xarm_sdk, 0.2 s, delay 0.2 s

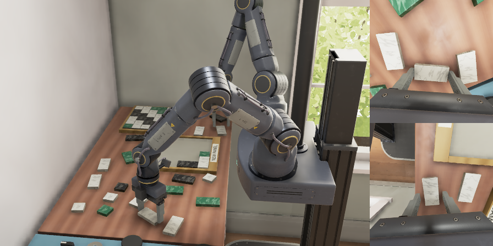R 253 -312 42, 0 0 -100, 99 16 0, 52. L 448 313 24, 0 0 -100, -82 57 0, 79. Base. Camera 189 1340 864, 12 -89 -44, -99 -13 -2
right.set_servo_cartesian([253.3, -311.9, 42.1, 180.0, 0.1, 99.2])
right.set_gripper_position(400)
left.set_servo_cartesian([448.0, 312.7, 23.8, -179.9, 0.1, -124.8])
left.set_gripper_position(613)
base.move(0.0, 0.0, 0.0)

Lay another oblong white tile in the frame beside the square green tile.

right.set_servo_cartesian([253.1, -312.1, 42.1, 179.9, 0.0, 99.2])
left.set_servo_cartesian([440.1, 278.5, 61.9, -180.4, 0.3, -113.3])
left.set_gripper_position(549)
